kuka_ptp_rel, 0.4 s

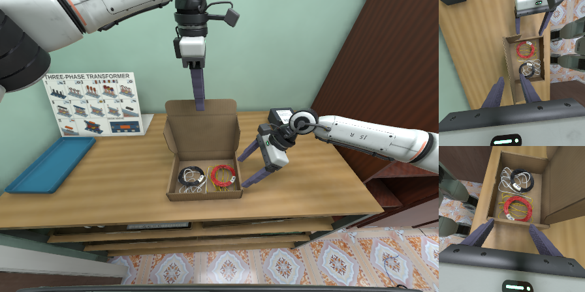R joints 77 47 -89 102 -80 60 -44, 450 -88 73, -2 50 -87, 100 5 0, 100. L joints 110 8 -93 55 -74 101 -39, 551 58 297, 1 0 -100, -100 -4 -1, 44. Torso joints 402. Base. Head 0 47. Camera 150 0 530, 68 0 -73, 0 -100 0

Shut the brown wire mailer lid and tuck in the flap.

R: PTP_REL {A1 -1.11, A2 -0.69, A3 -0.43, A4 -1.04, A5 -0.63, A6 -0.92, A7 -0.60}
L: PTP_REL {A1 -0.30, A2 -0.19, A3 -0.12, A4 -0.42, A5 -0.10, A6 -0.18, A7 -0.26}
